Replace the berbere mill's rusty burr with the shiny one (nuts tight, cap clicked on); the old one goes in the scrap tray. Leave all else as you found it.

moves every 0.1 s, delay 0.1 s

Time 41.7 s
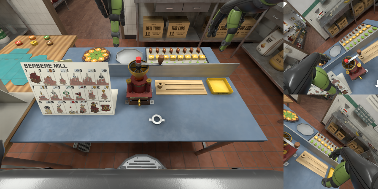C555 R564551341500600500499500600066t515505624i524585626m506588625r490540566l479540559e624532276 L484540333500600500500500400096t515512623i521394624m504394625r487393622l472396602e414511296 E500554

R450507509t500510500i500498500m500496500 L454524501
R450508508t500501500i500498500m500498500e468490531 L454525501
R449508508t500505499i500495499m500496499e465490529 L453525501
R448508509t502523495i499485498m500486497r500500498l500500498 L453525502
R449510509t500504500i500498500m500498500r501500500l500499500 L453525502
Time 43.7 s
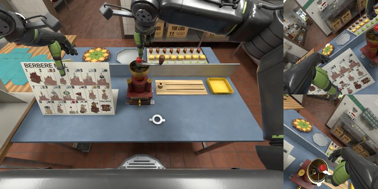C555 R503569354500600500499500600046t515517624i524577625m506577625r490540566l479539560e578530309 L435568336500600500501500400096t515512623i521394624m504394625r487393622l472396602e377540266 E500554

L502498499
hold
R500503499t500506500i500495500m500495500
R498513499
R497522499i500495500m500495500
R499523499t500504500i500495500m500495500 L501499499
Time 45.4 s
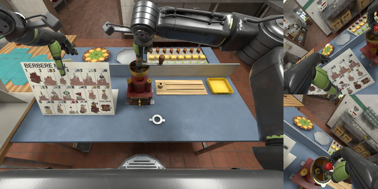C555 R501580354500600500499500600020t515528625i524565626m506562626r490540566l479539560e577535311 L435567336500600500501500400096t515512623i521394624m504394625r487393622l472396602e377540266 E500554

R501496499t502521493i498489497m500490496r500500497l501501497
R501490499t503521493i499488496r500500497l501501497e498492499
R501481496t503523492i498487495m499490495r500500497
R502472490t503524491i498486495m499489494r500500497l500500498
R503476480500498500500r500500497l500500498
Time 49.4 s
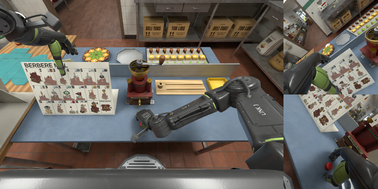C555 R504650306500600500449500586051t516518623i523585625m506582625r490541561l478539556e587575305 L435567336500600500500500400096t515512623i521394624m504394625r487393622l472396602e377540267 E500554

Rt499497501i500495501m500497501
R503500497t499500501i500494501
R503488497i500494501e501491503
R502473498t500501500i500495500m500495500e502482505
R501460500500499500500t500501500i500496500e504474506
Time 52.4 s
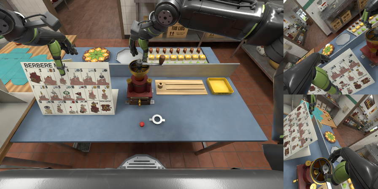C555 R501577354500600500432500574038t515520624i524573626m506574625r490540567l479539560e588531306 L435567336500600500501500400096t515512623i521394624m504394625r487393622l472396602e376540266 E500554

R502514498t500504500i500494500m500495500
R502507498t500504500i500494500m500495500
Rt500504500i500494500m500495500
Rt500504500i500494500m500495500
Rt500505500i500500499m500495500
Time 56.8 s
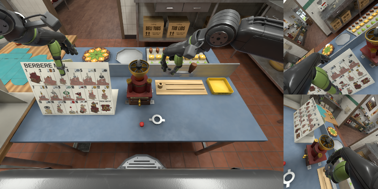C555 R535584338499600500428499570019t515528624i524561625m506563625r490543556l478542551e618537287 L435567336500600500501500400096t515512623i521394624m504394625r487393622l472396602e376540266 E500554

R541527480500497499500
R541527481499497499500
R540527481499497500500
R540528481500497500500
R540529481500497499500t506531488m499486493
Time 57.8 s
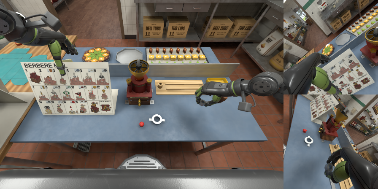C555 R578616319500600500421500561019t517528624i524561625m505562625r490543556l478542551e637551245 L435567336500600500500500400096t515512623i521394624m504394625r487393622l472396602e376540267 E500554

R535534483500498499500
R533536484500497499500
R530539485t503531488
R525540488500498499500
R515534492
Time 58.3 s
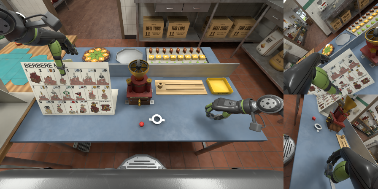C554 R595637310500600500419500558019t517528624i524561625m505562625r490543556l478542551e637551237 L435567336500600500500500400096t515512623i521394624m504394625r487393622l472396602e376540267 E500554

R506527496
R502519498
R500513499
R499506499
hold
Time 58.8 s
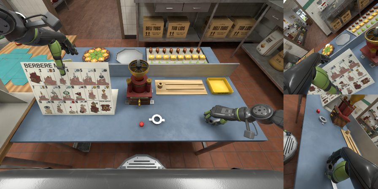C555 R598649309500600500418500557019t516528624i524562626m505562625r490543556l478542551e637554242 L435567336500600500500500400096t515512623i521394624m504394625r487393622l472396602e376540267 E500554

R500499499501499500500t502531487m501487494
hold
R500498499500500500500
hold
hold
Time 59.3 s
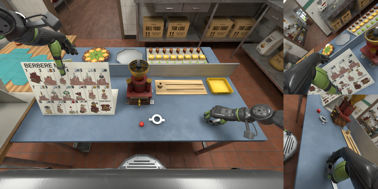C555 R598649309501600500418500557019t516528624i524562626m507563625r490543556l478542551e637554242 L435567336500600500501500400096t515512623i521394624m504394625r487393622l472396602e376540267 E500554

Rt501530488i496482493
hold
R498499500
R497499500
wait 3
R499500499
R499501499500500501500
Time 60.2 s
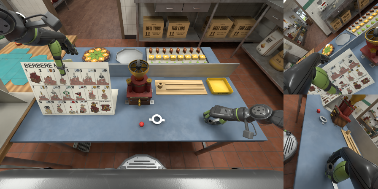C555 R598649309501600500418500557019t515528624i523562626m506563625r490543556l478542551e637554243 L435567336500600500500500400096t515512623i521394624m504394625r487393622l472396602e376540267 E500554

hold
hold
R500501499t501523492i498487495m499490496
Rt500508498i499496499m500496499
Rt500499500i500501500m500501500
Rt500497500i500503500m501503500
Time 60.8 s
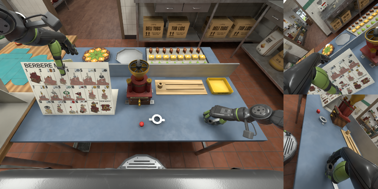C554 R598649310500600500418500557020t515527624i523562626m506563625r490543556l478542551e637554243 L435567336500600500500500400096t515512623i521394624m504394625r487393622l472396602e376540267 E500554

Rt500496500i500506500m500505500
Rt500485500i500520500m500517500r500498504l501498502
Rt500470499i501535499m500528500r500499504l500499503
Rt501458496i501549494m500535500r500498507l501498506
Rt501465494i499543491m500527499l500499503
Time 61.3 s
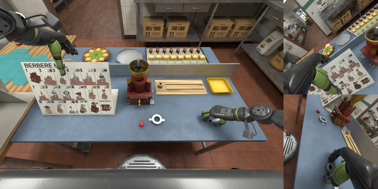C554 R598650310500600500418499557066t515506625i524587626m506586625r490541559l478541553e637554243 L435567336500600500501500400096t515512623i521394624m504394625r487393622l472396602e376540267 E500554

Rt500486498i499515497m500521499r500500504
Rt499501501i500496502m500513498r500500502l500500502
Rt499506503i500489505m500508499r500500502
R499499499i500493503m500501500
Rm500495501r500500502l500500502
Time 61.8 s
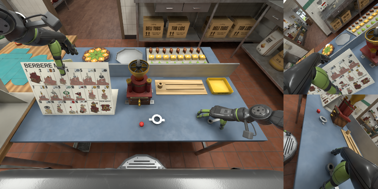C555 R598650309500600500418500557096t515486622i524608623m506613624r490541565l478540558e637554243 L435567336500600500501500400096t515512623i521394624m504394625r487393622l472396602e376540267 E500554

Rm500493501
Rt500501500m500494501
R500497499i500499500m500495501
R500487499
R498474500m500499500l501499500
R492467503500502500500m500501500
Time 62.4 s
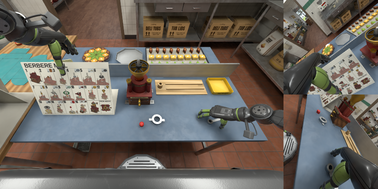C555 R597648309500600500418500557096t515488623i523605624m506605625r490541566l478540559e637554242 L435567336500600500501500400096t515512623i521394624m504394625r487393622l472396602e376540267 E500554

R483464507500505500500
R473464511500507500500
R466464514500508500500
R463465517500510500500
R462466517500511501500
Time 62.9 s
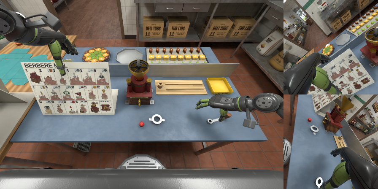C554 R587629314500600500423500564096t515488623i523606624m506606625r490541566l479539559e637551239 L435567336500600500501500400096t515512623i521394624m504394625r487393622l472396602e376540267 E500554

R461467516500511501500
R461468516500512501500
R461469517500512501500
R460469517500513500500e490498542
R460469516499513500500e487494545
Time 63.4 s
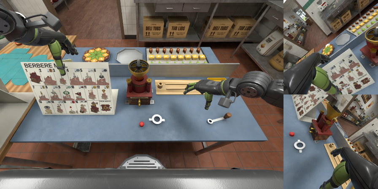C555 R566612324500600501439500579096t515488623i523606624m506606625r490541566l479539559e636552253 L435567336500600500501500400096t515512623i521394624m504394625r487393622l472396602e376540267 E500554

R460469516500513501500
R460470517500513501500
R460471517500513500500
R460472517500513500500
R459472517500513500500
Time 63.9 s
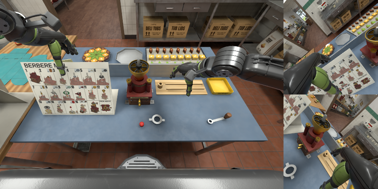C555 R545596334500600500460500592096t515488623i523606624m506606625r490541566l479539559e625549279 L435567336500600500501500400096t515512623i521394624m504394625r487393622l472396602e376540267 E500554

R459472518500512500500e457480543
R459474517500512500500
R458475517500511500500
R458477518501510500500
R457480519501510500500
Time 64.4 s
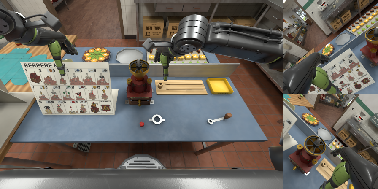C555 R522582344500600499482501598096t515488623i523606624m506606625r490541566l479539559e602540301 L435567336500600500501500400096t515512623i521394624m504394625r487393622l472396602e376540266 E500554

R458485519501509500500
R464500515500508500500e456495515
R473514511500506500500e467502510
R486512506501504501500
R497504502
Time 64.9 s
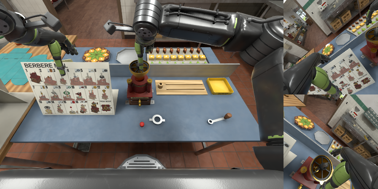C555 R502579353501600499498501600096t515488623i523606624m506606625r490541566l479539559e578536311 L435567336500600500501500400096t515512623i521394624m504394625r487393622l472396602e377540266 E500554

R502499499
hold
hold
hold
R501500499
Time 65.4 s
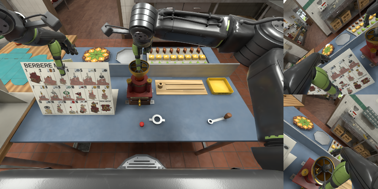C555 R500580354500600500500500600096t515488623i523606624m506606625r490541566l479539559e576536311 L435567336500600500500500400096t515512623i521394624m504394625r487393622l472396602e376540266 E500554

hold
R503499499
hold
hold
hold
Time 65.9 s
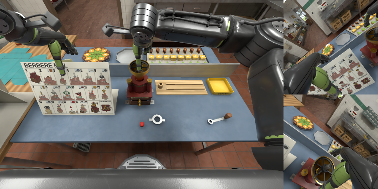C555 R501581354500600500500500600096t515488623i523606624m506606625r490541566l479539559e577537311 L435567336500600500501500400096t515512623i521394624m504394625r487393622l472396602e377540266 E500554

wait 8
R502499498
hold
hold
hold
R501509499
R501520499500499500500
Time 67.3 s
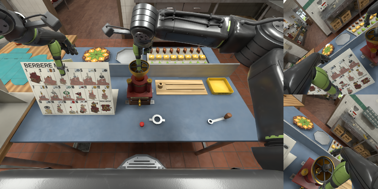C555 R501581354500600500500500600096t515488623i523606624m506606625r490541566l479539559e577537311 L435567336500600500501500400096t515512623i521394624m504394625r487393622l472396602e377540266 E500554

R501523499
R502518499
R501509498
R501503498
hold
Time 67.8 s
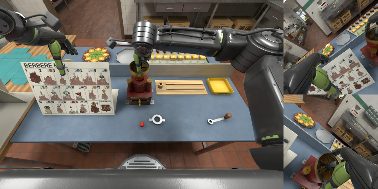C555 R501590354500600500499500600096t515488623i523606624m506606625r490541566l479539559e577542312 L435567336500600500501500400096t515512623i521394624m504394625r487393622l472396602e377540266 E500554

hold
Rt500504501i500496501m500498500
R501499500500501499500t500509502i500495502m500495500
hold
Rt500504501m500495500
Rt500508502i500494502m500498500
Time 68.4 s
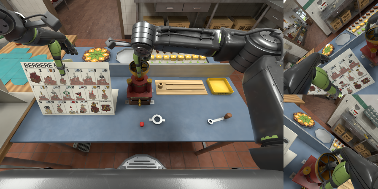C555 R501590354501600500500500600096t515491623i524605624m506603625r490541566l479539559e577542312 L435567336500600500501500400096t515512623i521394624m504394625r487393622l472396602e377540266 E500554

Rt500517503i500489503m500494501r500500497l500501498
Rt501528503i499485503m500490501l500500497
Rt501530503i499484504m500488501r500500497l501500497
Ri499485503r500500497l501501498
Rt501528502r500500497l501501498
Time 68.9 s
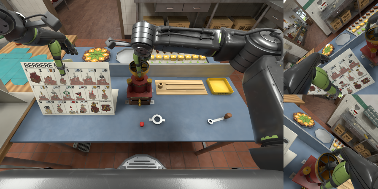C555 R501590354501600500500500600096t514492624i524604625m506602626r490540563l479539556e577542312 L435567336500600500501500400096t515512623i521394624m504394625r487393622l472396602e377540266 E500554

R502499500i499484503r500500497l500500498
R501493499t502528502r500500497l500500498
R501485499
R501473499m500488500r500501497l500501498
R501462499e500480497
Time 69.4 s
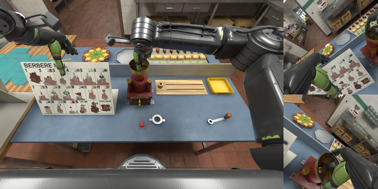C555 R501587354501600499500501600095t515493624i524604625m506602626r490540559l479540553e577541312 L435567336500600500500500400096t515512623i521394624m504394625r487393622l472396602e377540266 E500554

R501454498e498474496
R501451498i498485503r499501498l500501499
R500450499
R503453498
R518464495
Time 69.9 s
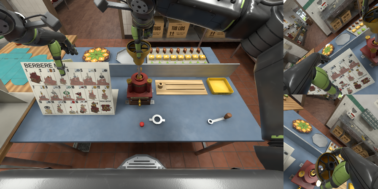C555 R501562354501600500499500600095t515493624i524604625m506602625r490542556l478541551e575529310 L435567336500600500501500400096t515512623i521394624m504394625r487393622l472396602e377540266 E500554

R535479492
R546496491e540502488
R550508490500500501500e545508485
R550516490
R548519490t500527502r500501499
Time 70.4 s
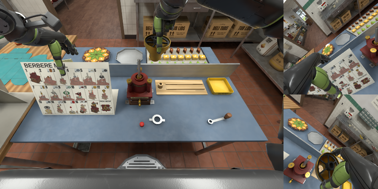C555 R521558350500600500500500600095t516493624i523604625m506602625r490542556l478541551e591527304 L435567336500600500500500400096t515512623i521394624m504394625r487393622l472396602e376540266 E500554

R545522490
R545524490
R545525490
R544526490e535516469
R543529491
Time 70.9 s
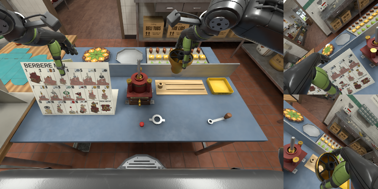C555 R546572345500600500500500600095t515493624i523604625m506602625r490543556l478541551e613538291 L435567336500600500501500400096t515512623i521394624m504394625r487393622l472396602e376540266 E500554

R542530491
R540531491
R539532491
R538534492t499527502
R537535492
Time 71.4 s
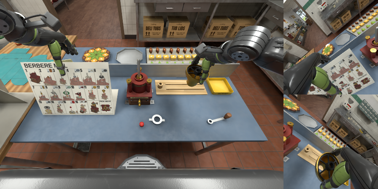C555 R568590341500600500500500600095t515493624i523604625m506602625r490543556l478541551e628547272 L435567336500600500500500400096t515512623i521394624m504394625r487393622l472396602e376540266 E500554

R536536492
R535538492
R532539493
R529541493
R526542494
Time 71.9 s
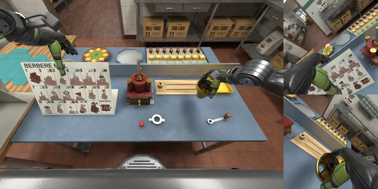C555 R587611338500600500499500600095t514493624i523604625m506602625r490543556l478541551e635552255 L435567336500600500500500400096t515512623i521394624m504394625r487393622l472396602e376540267 E500554

R521542495
R512536496
R505527497
R501518498t502526503m501487501
R500512499e499501505
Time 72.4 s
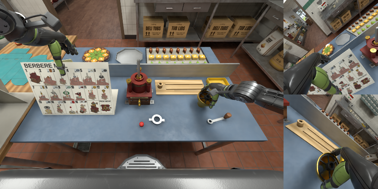C555 R594631336500600500500500600095t514493624i523604625m506602625r490543556l478541551e635556252 L435567336500600500501500400096t515512623i521394624m504394625r487393622l472396602e376540267 E500554

R499506499
hold
R500500499500500499500
hold
hold
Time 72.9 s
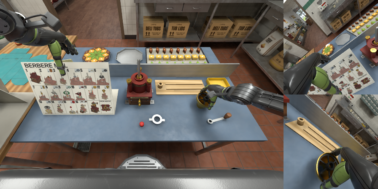C555 R594634336501600500500500600095t515492624i524603625m506602626r490543556l478541551e635556253 L435567336500600500501500400096t515512623i521394624m504394625r487393622l472396602e376540267 E500554

hold
Lr500502500
Li501500500m501500500r500520501l501508504
Li502500500r501552487l503537506
Lm502500500r502563458l507561486
Li502500500r502543447l506555457
Lr502516459l505528453
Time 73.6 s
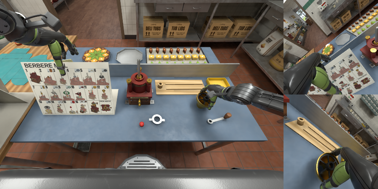C555 R594634336501600500500500600095t515492624i524603625m506602626r490543556l478541551e635556253 L435567336500600500501500400096t515512623i523395624m505394625r488444608l474433608e376540267 E500554

Lr501502485l501504471
Lr500500498l500499491
R500501499t500521503i499489503m500491501 L503499499t500495501i500507501m500506500r500500497l500500497
Rt500507501i500496501m500497500 L519499502500498500500t500488501i500515501m500512500l500500498
R501500499t500499500i500501500m500501500 L538499504500495500500t500488501i500514501m500512500
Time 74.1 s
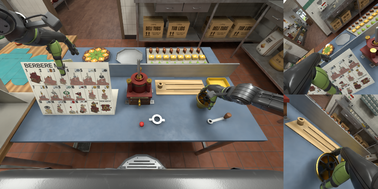C555 R594634336501600500500500600096t515492624i524603625m506602626r490543556l478541551e635556254 L435567336500600500501500400096t515511623i524396625m506395625r490460569l479461561e376540267 E500554

R501496499t500497499i500502499m500503500 L550502506500493500500t500487500i500511500m500512500
R501490499t500496499i500503499 L554505507500492500500t500488500i500511500m500512500
R500481499 L553509507500492500500t500487500i500511500m500512500e539489545
R498474499m500501500r500499502l500499502 L551513507501491500500t500487500i500511500m500512500e543491542
R493465499i500500501m500501500r500497503l500499504 L547518508501490500500t500495500i500501500m500502500e547496539
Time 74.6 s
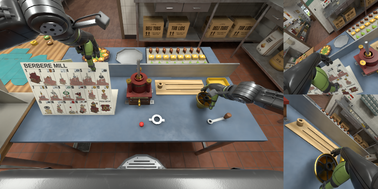C555 R594630336501600500500500600096t515488623i524607624m506605626r490543556l478541551e635555252 L460570340500600499513499401060t515491624i524418626m506415625r490460566l479461559e392535289 E500554

R485458499r500498506l500499503 L545524508500491500500t501479497i499510499m500510498r500499498l500500498e547503535
R477456500i500498501r500499504l501499505 L541531508500492500500t500497500i500503500m500504500r500499500l501500500e545510530
R470457501500500501500t500501501r500500503l501499504 L536536507500492500500t500495499i500505499m500505499e540514524
R466460501r500500502l501499504 L526540506501493499500t499507501i500498500m500500501r500500501l500500501e531518517
R465462501r500500502l500500502 L516538504501494499500i500498500
